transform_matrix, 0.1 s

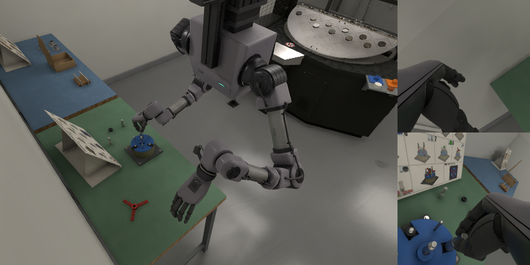R 253 -365 138, 1 -1 -100, 37 -93 1, 6, tips 14 34 124, 21 54 126, 5 55 125, -12 43 56, -28 40 51. L 440 270 409, 0 0 -100, -100 0 0, 96, tips 15 12 123, 26 -105 124, 5 -106 125, -16 -106 122, -40 -102 103. Base. Camera 722 572 1193, -49 -48 -72, -74 68 5
right matrix: 0.930 0.367 0.012 0.253 0.368 -0.930 -0.007 -0.365 0.009 0.011 -1.000 0.138; gripper: 0.006; thumb: 0.014 0.034 0.124; index: 0.021 0.054 0.126; middle: 0.005 0.055 0.125; ring: -0.012 0.043 0.056; little: -0.028 0.040 0.051
left matrix: 0.000 -1.000 0.000 0.440 -1.000 0.000 0.001 0.270 -0.001 0.000 -1.000 0.409; gripper: 0.096; thumb: 0.015 0.012 0.123; index: 0.026 -0.105 0.124; middle: 0.005 -0.106 0.125; ring: -0.016 -0.106 0.122; little: -0.040 -0.102 0.103
base: 0.000 0.000 0.000

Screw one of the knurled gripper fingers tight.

right matrix: 0.988 -0.154 0.000 0.253 -0.154 -0.988 -0.017 -0.367 0.003 0.016 -1.000 0.137; gripper: 0.000; thumb: 0.017 0.046 0.121; index: 0.020 0.047 0.124; middle: 0.005 0.050 0.123; little: -0.027 0.039 0.051
left matrix: 0.000 -1.000 0.000 0.440 -1.000 0.000 -0.001 0.269 0.001 0.000 -1.000 0.410
